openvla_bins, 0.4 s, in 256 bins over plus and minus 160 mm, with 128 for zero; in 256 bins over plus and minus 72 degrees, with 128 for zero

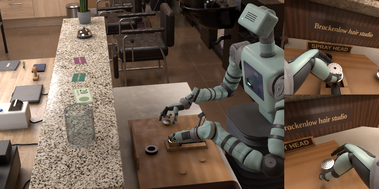R 126 131 2056, -37 85 -39, -88 -19 43, 42, tips 13 2 105, 13 75 106, 5 36 62. L 147 192 1845, -29 19 94, 93 -19 33, 24, tips 12 -13 104, 12 -61 105, 5 -38 54. Camera 1853, -3 -89 -45

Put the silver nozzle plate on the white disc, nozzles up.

127 130 128 128 128 128 127 128 129 128 128 126 128 128 129 128 127 133 134 128 128 128 26 128 128 128 128 128 128 128 128 128
